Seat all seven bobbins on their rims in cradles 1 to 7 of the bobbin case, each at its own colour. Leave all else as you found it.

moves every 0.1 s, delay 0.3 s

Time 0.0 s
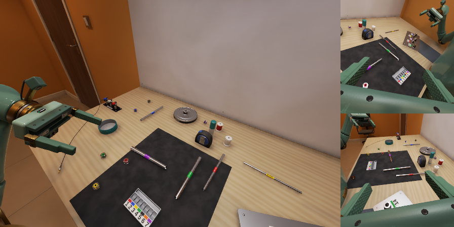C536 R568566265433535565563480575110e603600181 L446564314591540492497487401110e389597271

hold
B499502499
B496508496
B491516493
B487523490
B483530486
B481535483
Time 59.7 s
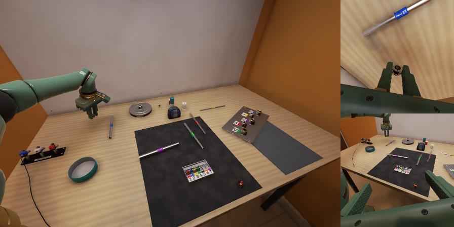C536 R568566265433535565563480575110e603600181 L401606387477597509463500407020e394543314

L549500474499492498500e506496505
L549500475499492497500
L549500474499492497500
L550500474499492497500
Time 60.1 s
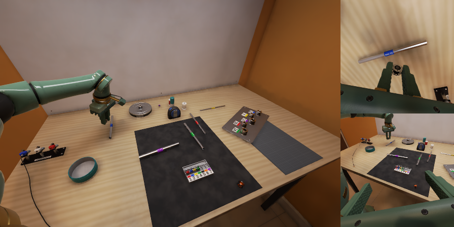C536 R568566265433535565563480575110e603600181 L419606378479598507473501404020e393543313

L549500475499492498500
L549500475499492498500
L549500475499492497500
L548500474499492497500
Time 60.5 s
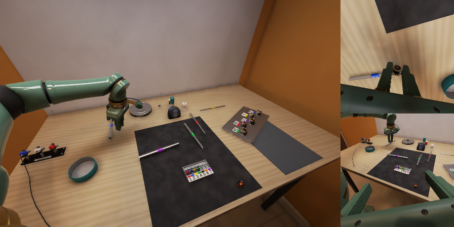C536 R568566265433535565563480575110e603600181 L442606366482598504486501401020e397542317

L548499475500492497500
L549500475500492498500
L548500475500492498500
L548500475500492497500
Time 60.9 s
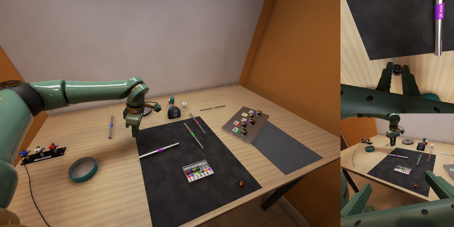C536 R568566265433535565563480575110e603600181 L461606357485599501496500400020e406543322

L548500476500492497500
L548499476500492497500
L548499476500492497500
L548500476500493497500
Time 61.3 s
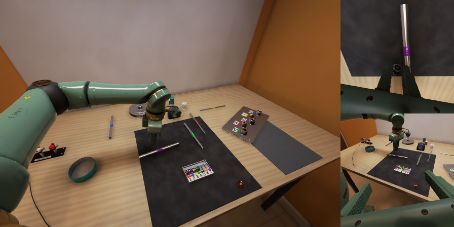C536 R568566265433535565563480575110e603600181 L484606345488599499510500401020e419545328

L548500475500493497500
L548500476501492498500
L546500477501492498500
L542502478500493497500
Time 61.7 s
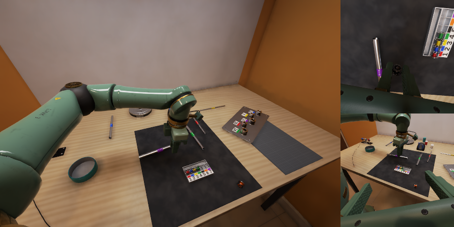C536 R568566265433535565563480575110e603600181 L503606336492600498520500402020e436548331

L534505482500495497500
L526509487501496498500
L515512493
L505512497
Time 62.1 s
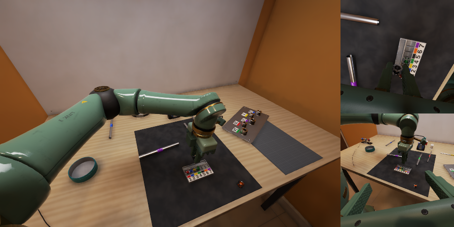C536 R568566265433535565563480575110e603600181 L522607326495600498532499405020e453551331

L500508500
L499504500
hold
hold
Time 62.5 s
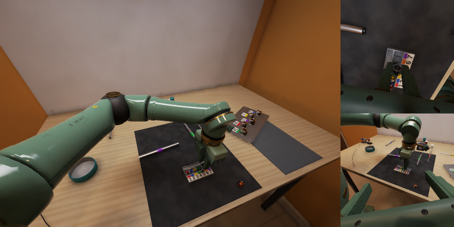C536 R568566265433535565563480575110e603600181 L530612322496600498535500406020e460554330

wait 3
L498501500
L496503500499499500500
L496504499
L498503499
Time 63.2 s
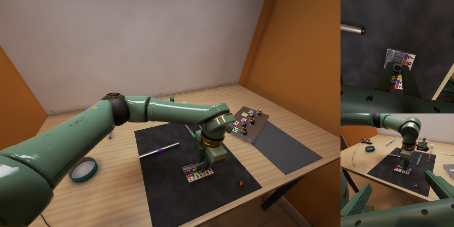C536 R568566265433535565563480575110e603600181 L530613323496600498535500406020e460555330

L498502499
L498502499
L498502499
L499502499
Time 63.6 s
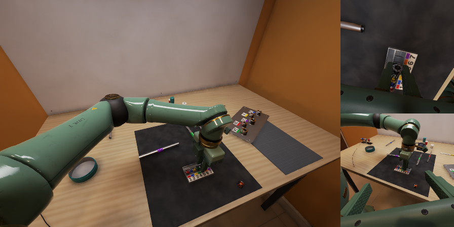C536 R568566265433535565563480575110e603600181 L529614323496600497536499407020e459556330

L500503499
L501503500
L500502500
L499499500
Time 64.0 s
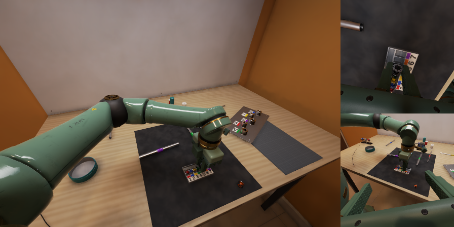C536 R568566265433535565563480575110e603600181 L528615322496600497536499407020e458557330

hold
hold
hold
hold
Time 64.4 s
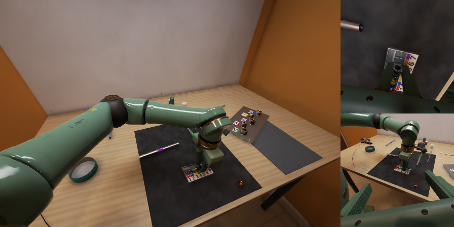C536 R568566265433535565563480575110e603600181 L528616322496600497536499407020e458557330

hold
L500500499500500500510
hold
hold
hold
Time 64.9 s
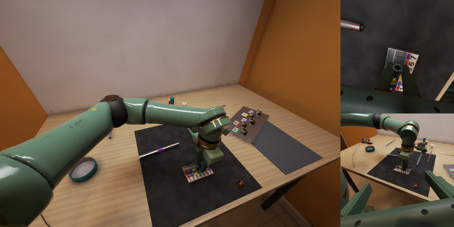C536 R568566265433535565563480575110e603600181 L528615322496600497536499407025e458557330

L500495500
L500488500
L503480498501499499515
L509473496501498497500
L521475491503495495508
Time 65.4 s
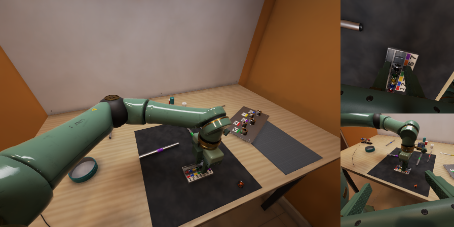C536 R568566265433535565563480575110e603600181 L528615322496600497536499407030e458556330

L536486485505490492500
L547496481506487489500
L550499480507486488500
L548502481507487489500
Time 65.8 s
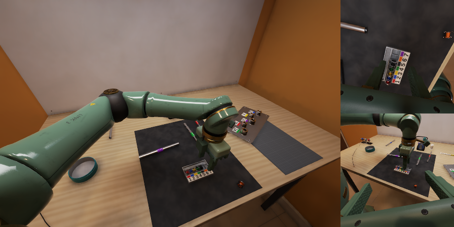C536 R568566265433535565563480575110e603600181 L533605321500600499539499408046e461552330

L543506483507488490500
L531511488505491492500e522506488
L515514494
L503512499
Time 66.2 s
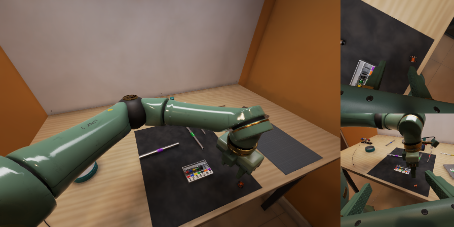C536 R568566265433535565563480575110e603600181 L553604313515598510556500417046e475555325

L500507500
L500502500
hold
L499500500
